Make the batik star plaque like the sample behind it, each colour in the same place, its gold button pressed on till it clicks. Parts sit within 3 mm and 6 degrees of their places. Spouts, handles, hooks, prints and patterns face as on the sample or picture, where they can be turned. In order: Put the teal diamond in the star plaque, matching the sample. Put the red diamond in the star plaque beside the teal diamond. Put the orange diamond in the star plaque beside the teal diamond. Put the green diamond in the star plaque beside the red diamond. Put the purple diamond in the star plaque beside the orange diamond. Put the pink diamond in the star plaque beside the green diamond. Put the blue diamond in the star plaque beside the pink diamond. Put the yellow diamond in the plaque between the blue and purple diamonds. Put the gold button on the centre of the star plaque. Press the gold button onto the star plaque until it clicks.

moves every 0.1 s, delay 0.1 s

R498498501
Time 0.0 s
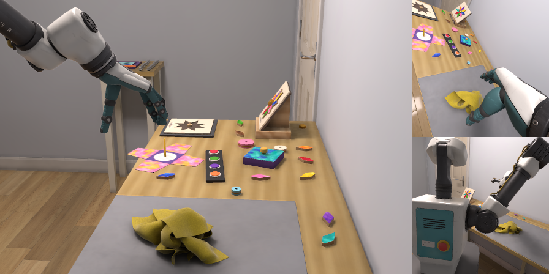C519 R461574489500600500585500552096t515488623i521606624m504606625r487607622l472604602e389490423

Rm500498500
Ri498500500m500481499r500489501l500498501
Ri496500500m500456485r500458494l502476507
R499499500i495500500m502445462r502437467l506446496
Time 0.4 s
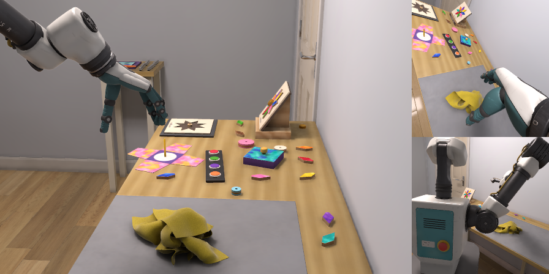C519 R461574490500600500585500552096t515488623i520606624m504594625r487600622l472602603e389490424

Rm502459456r503449447l507439468
Ri498500500m502482469r502476456l505461455
Rr501496479l501489465
Rm500499493l500501483
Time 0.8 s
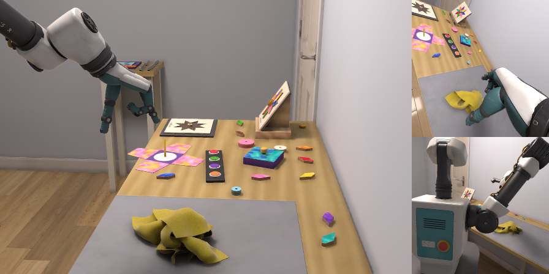C519 R461574489500600500585500552072t515488623i516604624m506544580r490539572l479538570e390490423

Rr500500498
R499497500r500501496l501500497
R500496499500500499500
R503494497500500498500r500500498
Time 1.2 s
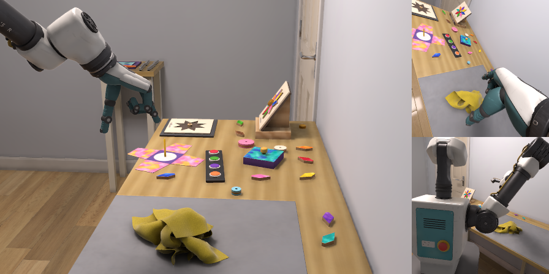C519 R461574489500600500585500552072t515488623i516605624m506544575r490540568l479539560e389490423

R506492495500501497500r500500499
R510489492501501496500
R513486489501502495500
R516484485501502495500
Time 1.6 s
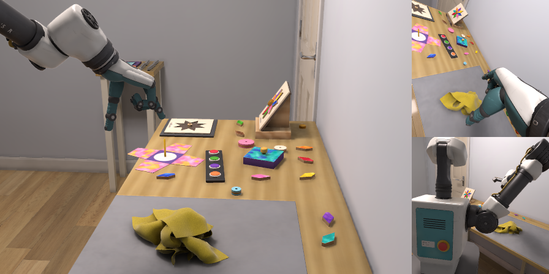C519 R465571487504600501586496551072t515488623i516605624m506544575r490540566l479539560e390492419

R518482482501503494500
R520481479501504493500
R522480475501505492500
R523481471501506492500
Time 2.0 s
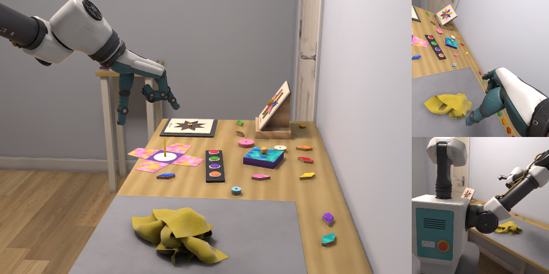C519 R473565479513599502587488547072t515488623i516605624m506544575r490540566l479539560e391499410

R525482467501507492500
R525484464501508492500
R525486462501510493500
R524489459501511494500
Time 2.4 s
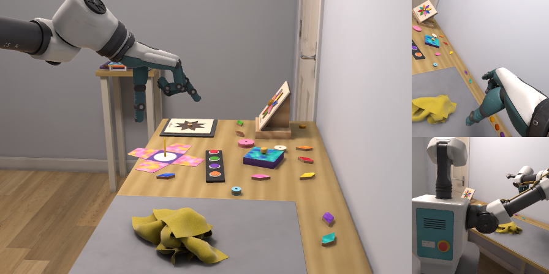C519 R484559465523597502590478538072t515488623i516605624m506544575r490540566l479539560e393512397

R524493457501512495500
R522498456502512496500
R521503455502513497500
R518509456502513498500
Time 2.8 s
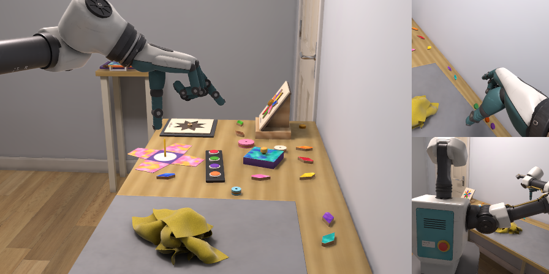C519 R494557448529596501593471522072t515488623i516605624m506544575r490540566l479539560e396528389

R516514460501513500500
R514520464501513502500
R511523468501513503500
R508527472502512504500
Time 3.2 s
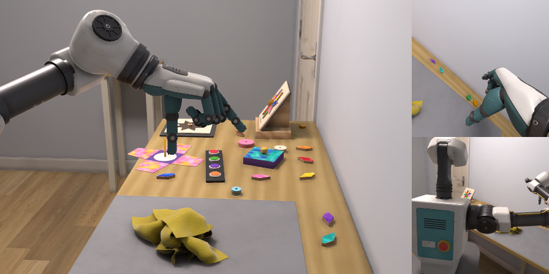C519 R500564432528596498596472505072t515488623i516605624m506544575r490540566l479539560e400549386

R507530477502512506500
R505532483502511507500e512539513
R502531487501510507500
R500530493502508508500
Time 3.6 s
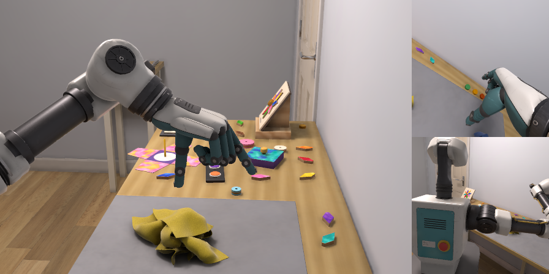C519 R503577423520598498597480489072t515488623i515605624m506544575r490540566l479539560e405568390

R499529497501507508500
R498527500501506508500
R497524502501505507500
R496520503501504506500
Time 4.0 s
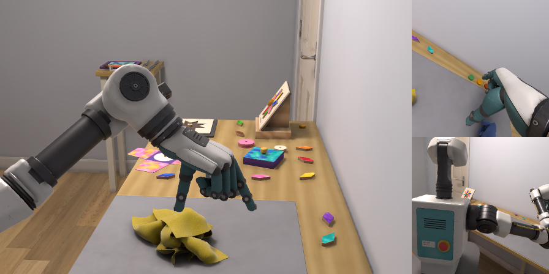C519 R503590422508600499597492479072t515488623i516605624m506544575r490540566l479539560e410585399

R496517504501503505500
R497513505501502505500
R497509505501502504500
R498505504
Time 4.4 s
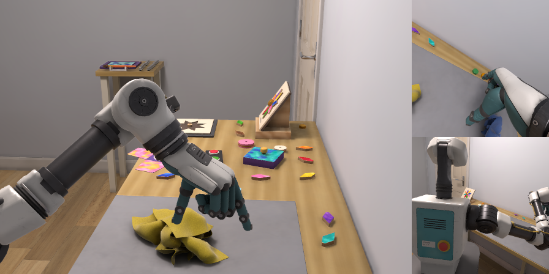C519 R502596423501600500597499475072t515488623i516605624m506544575r490540566l479539560e412589403

R498501501500501501500
R498499500
hold
hold
hold
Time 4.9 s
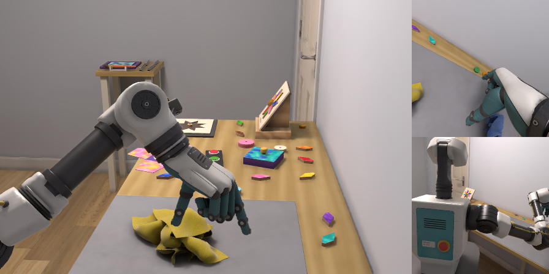C519 R501597424500600500597500474072t515488623i516605624m506544575r490540566l479539560e412590405

hold
R498496501
hold
R498496501
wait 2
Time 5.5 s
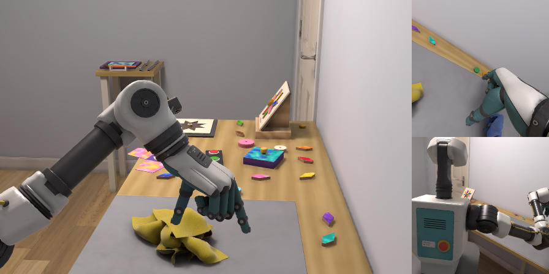C519 R501597424500600500597500474072t515488623i516605624m506544575r490540566l479539560e412590405

R498498500
B503499501
B511497502
B521494504
B531492506
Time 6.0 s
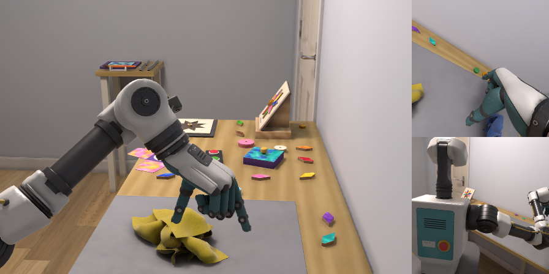C519 R502596424500600500597500475072t515488623i515605624m506544575r490540566l479539560e414590406

B539490508
B543489509
B544488509
B543489509
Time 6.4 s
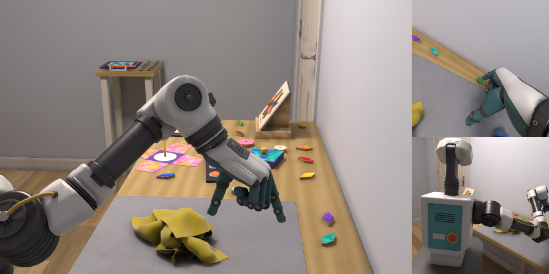C519 R519597433500600501597500477072t515488623i516605624m506544575r490540566l479539560e431590413

B539490508
B531492507
B523493505
B513496503
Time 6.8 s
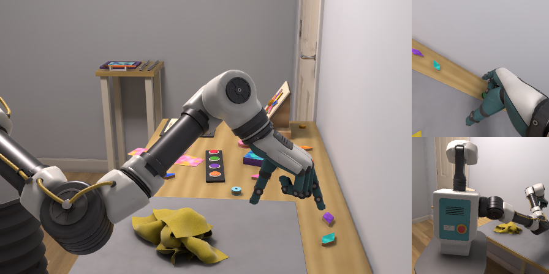C519 R539597444500600500598500479072t515488623i516605624m506544575r490540566l479539560e451590420

hold
hold
hold
hold
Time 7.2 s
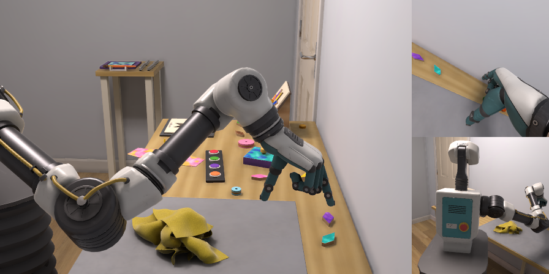C519 R540596445500600500598500479072t515488623i516605624m506544575r490540566l479539560e452589420

hold
hold
hold
hold
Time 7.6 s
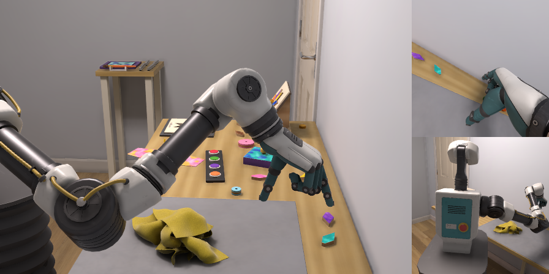C519 R540597445500600500598500480072t515488623i516605624m506544575r490540566l479539560e453590421

R504503506502501499500t500505501i500495501
R511510513504502499500t500512501i500489501
R520519522505503499500t500513501i500487501
R527522527504504498500t500512498i499487494
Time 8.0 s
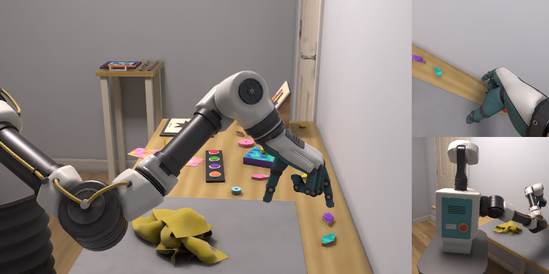C519 R542599447500600503598500478063t515493624i516599625m506544575r490540566l479539560e454593426

R530524531503504498500t500510493i500487487
R530524533502503499500t500513484i500487483
R527525535501502499500t500510485i501490488
R524526535501502499500t501511489i501495495
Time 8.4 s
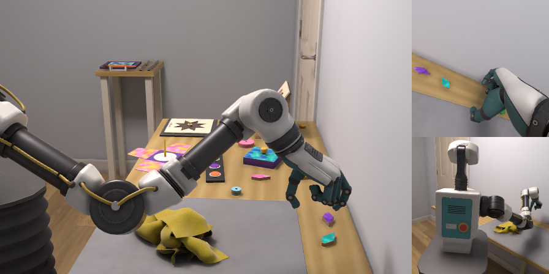C519 R556610460502600508596501473034t516512614i515578610m506544575r490540566l479539560e461600453

R520529535501502499500t500504496i500497499
R517530533502502499500t500503498i500497500
R513530529502502498500t500501499i500498499
R509527522t501507498i501494498m500500497r500501498l500500498
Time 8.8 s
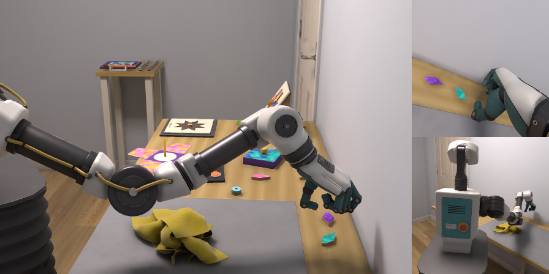C519 R564622474502599511596501471025t516519607i516574608m506544575r490540566l479539560e463599468

R505523515501501499500t500502500i500497500m500500499r500500499l500500499
R502517508t501506499i501493498m500500498r500500498l500500498
R499511503t500498501i499502501m500500501r500500501l500500501
R498506501
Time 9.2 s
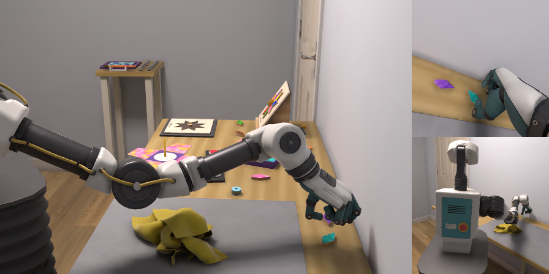C519 R567630480503599512595500470018t516523606i517569607m506543573r490540565l479539559e463599471

Rt500497501
hold
Ri500501500
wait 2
R498511499
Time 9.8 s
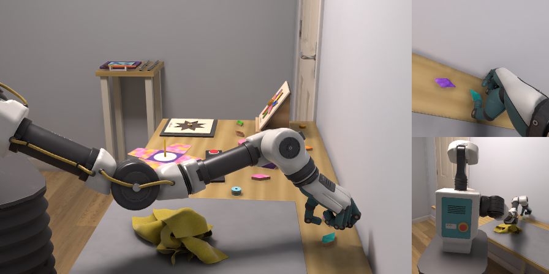C519 R567633480503599512595500470022t517521607i517572607m506544574r490540566l479539560e462600472

R497522498
R496525498
R498516500
R498508500500500499500
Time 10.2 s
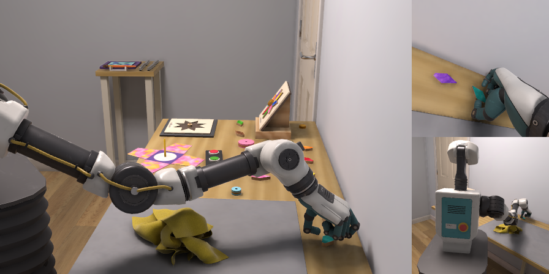C519 R566640479503599512595500470022t517521607i517573607m506544574r490540566l479539560e461602471

R498503501
R498500500
hold
hold
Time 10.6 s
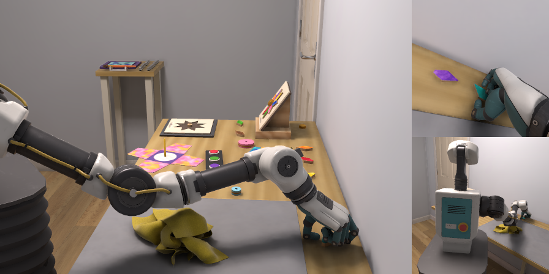C519 R566642479504599512595500470022t517521606i517573607m506544574r490540566l479539560e460603471

Rt500505500i500495500
hold
hold
Ri500495500
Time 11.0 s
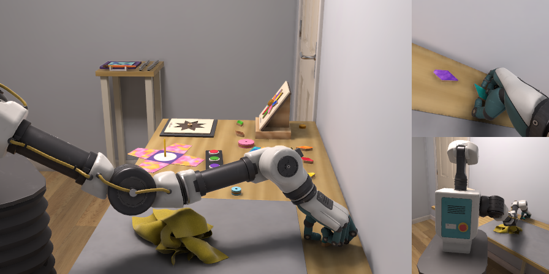C519 R566642479504599512595500470017t517524606i517569608m506544574r490540566l479539560e461603471

hold
Rt500497500i501495500
Ri501495500
Ri501495500
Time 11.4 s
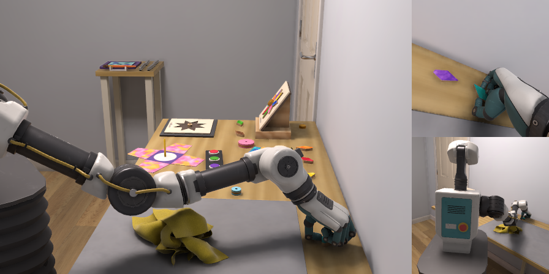C519 R566642479504599512595500470014t517525606i518564608m506543574r490540566l479539560e461603471

Rt500498501i500495500
Ri500495500
Rt500502500i500499499
Rt500505499i500498498m500500498r500500498l500500498
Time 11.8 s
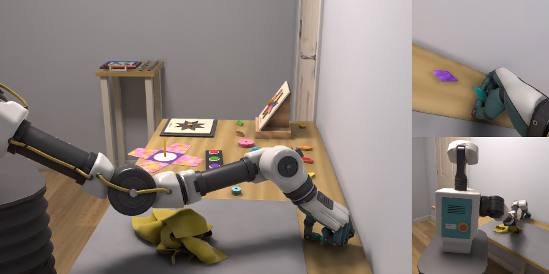C519 R566642479504599512595499470014t517523606i518560608m506543574r490540566l479539560e460603471

Rt501507498i501496497m500500497r500500497l501500497
Rt500505499
R499497500t500505499i501493497m500500497r500500497l501501497
R499492500m500500497r500500497
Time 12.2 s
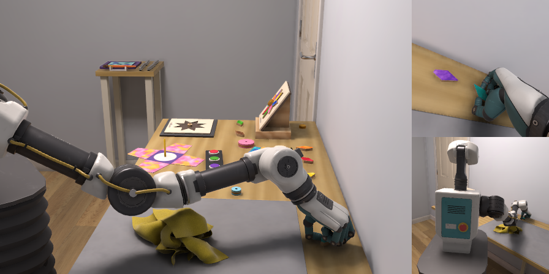C519 R566642479504599512595500470011t518527606i518562608m506543570r490540563l479539556e460603471

R499486502t499503498m500500497l500500498
R498479505499499500500t499500498i501494497m500500497r500500497l500500498
R496474513496497501500t499499499i501495498m500500497l500500498
R494471525493494502500m500501498r500501498l500501499
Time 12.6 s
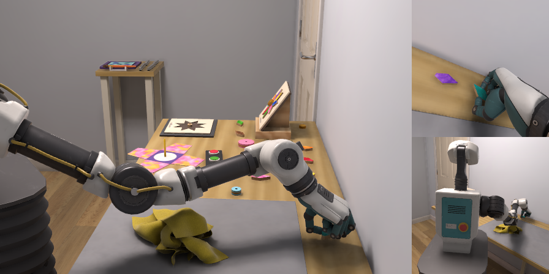C519 R566637480504599511596500471011t517527606i518562608m506544567r490540560l479540554e461602471

R491471536491493503500
R488475541491492502500m500500501
R485480539493493502500
R485484534495494501500
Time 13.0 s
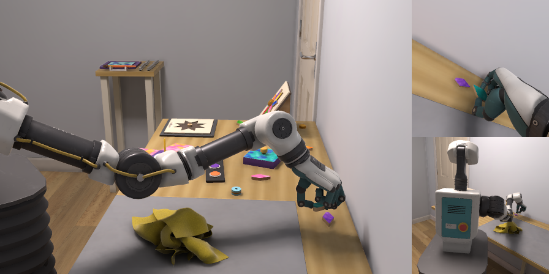C519 R563628494500600500598500480012t517526606i518561608m506544566r490541558l479541553e462598481

R486487526497496501500
R489491520498498500500
R491494513499499500500
R494495508
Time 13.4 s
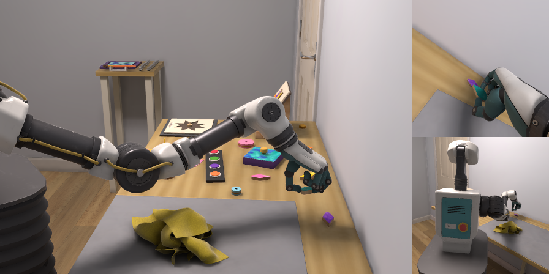C519 R558624503499600496599500485012t517526606i518561608m506544567r490541558l479541553e460598488

R496497504
Rt499501499r499501501l500500501
hold
hold
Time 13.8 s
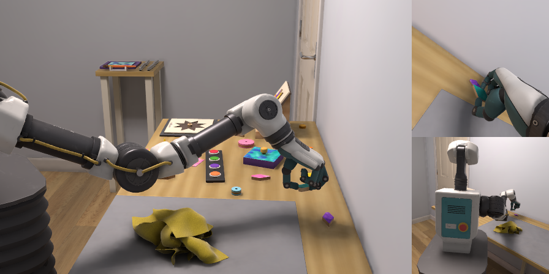C519 R557623505499600495599500485012t517526606i518561608m506544567r490542559l478541554e459599490

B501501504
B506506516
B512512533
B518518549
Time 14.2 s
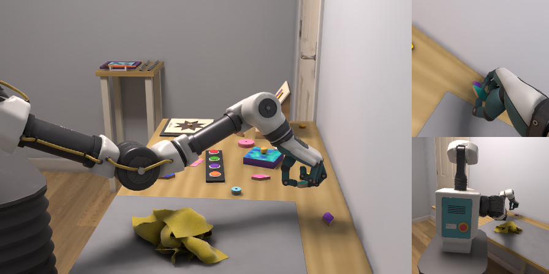C519 R557623512499600496599500488012t516526606i518561608m506544567r490542560l478541554e460599493

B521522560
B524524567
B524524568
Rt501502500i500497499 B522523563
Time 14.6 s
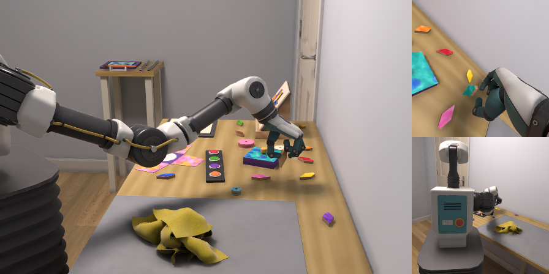C519 R553623562500600495600500506010t516526606i519559607m506544567r490542560l478541554e461598522

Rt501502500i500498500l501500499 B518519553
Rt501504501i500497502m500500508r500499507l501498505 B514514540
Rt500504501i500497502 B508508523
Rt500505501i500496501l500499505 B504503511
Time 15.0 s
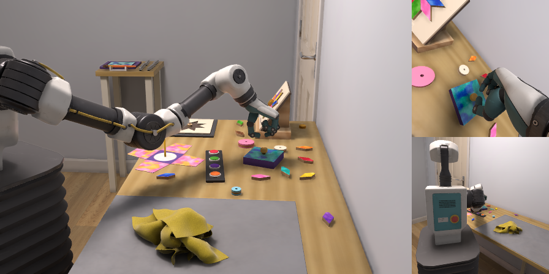C519 R544623599501600495598500520005t517529606i519556608m506543571r490541563l479539557e457599549

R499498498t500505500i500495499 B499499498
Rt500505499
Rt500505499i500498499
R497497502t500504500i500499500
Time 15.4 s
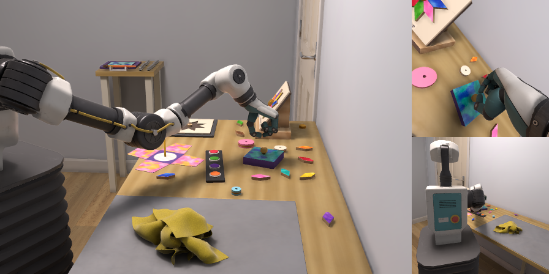C519 R544623598501600496598500520000t517535606i519552608m506543574r490541566l478539560e457599551

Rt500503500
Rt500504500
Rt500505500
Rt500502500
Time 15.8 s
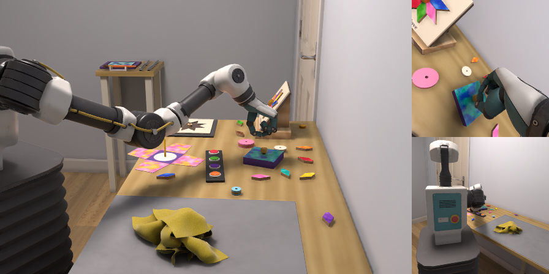C519 R544623600501600495598500520000t517539607i519552608m506544574r490541566l478539560e457599551

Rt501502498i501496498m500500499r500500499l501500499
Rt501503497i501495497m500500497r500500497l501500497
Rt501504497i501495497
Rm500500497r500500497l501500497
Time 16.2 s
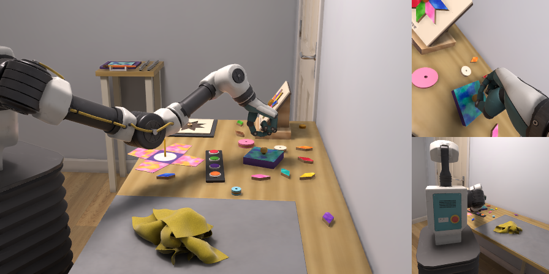C519 R544623599501600496598500520000t517540606i519551608m506544572r490541565l479539558e457599551

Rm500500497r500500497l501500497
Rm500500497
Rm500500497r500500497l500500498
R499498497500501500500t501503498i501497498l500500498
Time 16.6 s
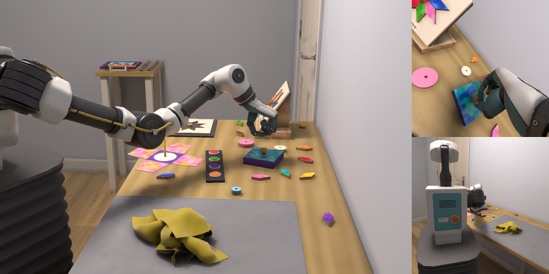C519 R544623599501600496598500520000t517540606i519551608m506544569r490540561l479539555e457599551

R502497489499504500500t500497501i500504499m500500501r500501500l500500501
R507497479499507499500t499489499i498515500m500499503r500500502l500500503
R513496466498511499500t499483500i498521500m500500506
R517498457497515500500t499484501i497517500m500500505r500500502
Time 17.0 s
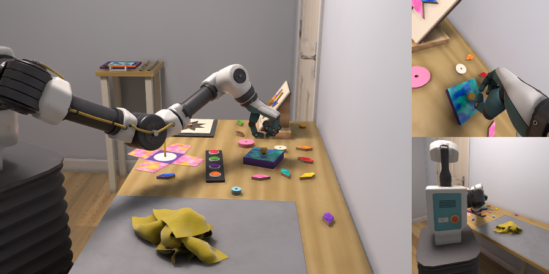C519 R546623594501600494599500514003t517534606i519560608m506543570r490541562l479539556e458599550

R519500453496517500500t500490502r500500502l500500502
R518505454495517500500t500496500r500500502
R515510460496514500500r500500502l500500502
R512513468497511500500t500500499r500500502
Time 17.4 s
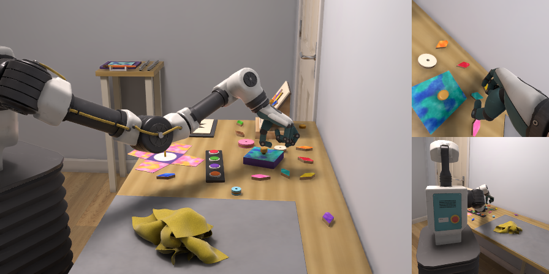C519 R553625576499599489600500492022t517521607i517573607m506543574r490541564l478539558e463599543

R508515479497507500500l501500501
R503514489498504500500
R500509496
R499504498500501499500
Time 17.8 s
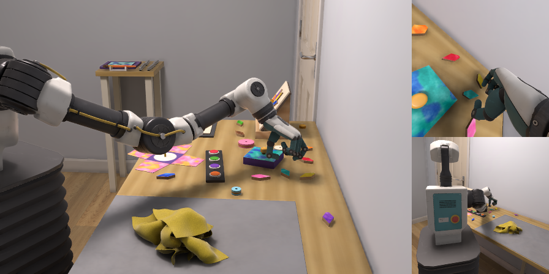C519 R557631568497599486598500483022t517521606i517573607m506543574r490541566l479539559e464599540

R499501499
hold
R498498500
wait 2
R498500499
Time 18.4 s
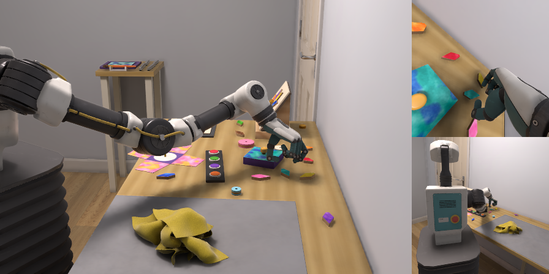C519 R557632568498599486598500482022t517521606i517573607m506543574r490541566l479539559e464599540

R498512499
R499523499
R499525499500500501500
R499517499
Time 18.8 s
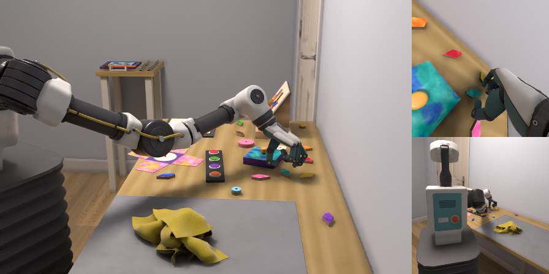C519 R557637568498599486598500482022t517521606i517573607m506543574r490541566l479539559e463601540

R498509499
R498504500
Ri500500501
hold
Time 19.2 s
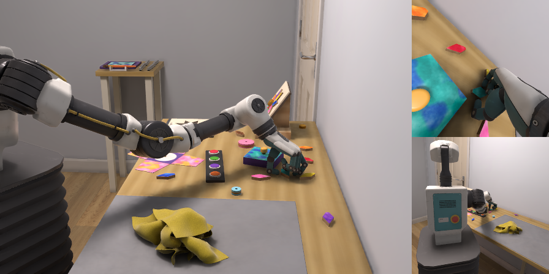C519 R557642568497599487598500482022t517521606i517573607m506543574r490541566l479539559e463601540

hold
R497500500
hold
R497500500499500500500
hold
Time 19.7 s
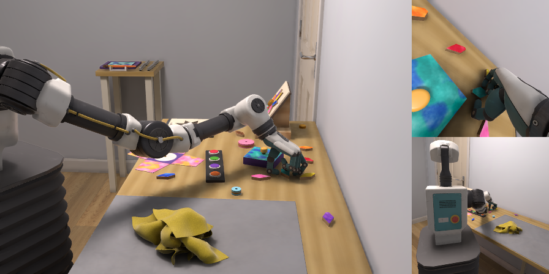C519 R557642568498599487598500482022t517521606i517572607m506543574r490541566l479539559e463601540

R497501500i500500501
Ri500500502
hold
hold
Rt500505500i500495500
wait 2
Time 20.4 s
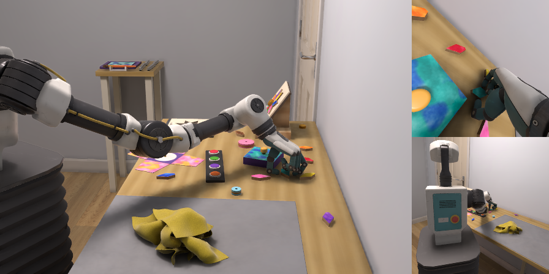C519 R557642568498599486598499482021t517522606i517572608m506543574r490541566l479539559e463601540

Ri500495500
Rt500501500
Rt500497500i500496501
Ri500496501
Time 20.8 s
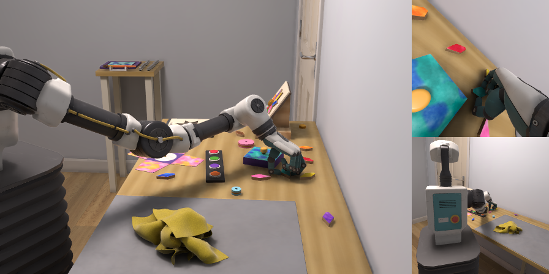C519 R557642568498599486598499482013t517526606i517566607m506543574r490541566l479539559e463601540

Ri500496501
Ri500496501
Ri500496501
Ri500496500
